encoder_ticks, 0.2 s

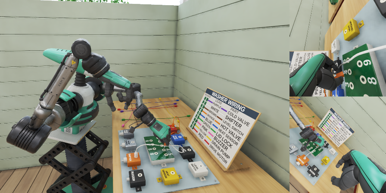R joints 110 73 -46 89 102 -108 -7, 428 -390 379, -1 0 -100, 85 53 -1, 16, tips 15 25 124, 15 68 126, 7 43 74, -10 40 66, -21 39 60. L joints 99 -1 -92 76 45 -75 34, 586 -127 75, 32 39 -86, -77 64 1, 3, tips 16 -34 124, 16 -59 125, 7 -45 63, -10 -42 57, -22 -41 51. Torso joints 206. Base. Camera 593 -904 594, -14 94 -32, 99 15 0
3300,2880,1526,3066,3208,821,1964,16,15,25,124,15,68,126,7,43,74,-10,40,66,-21,39,60,3177,2036,997,2913,2561,1194,2436,3,16,-34,124,16,-59,125,7,-45,63,-10,-42,57,-22,-41,51,206,0,0,2048

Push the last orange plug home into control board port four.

3300,2880,1526,3066,3208,821,1965,16,15,25,124,15,68,126,6,43,73,-10,40,66,-21,39,59,3177,2036,997,2913,2561,1194,2436,0,17,-40,122,17,-52,123,7,-45,64,-10,-42,57,-21,-41,51,206,0,0,2048
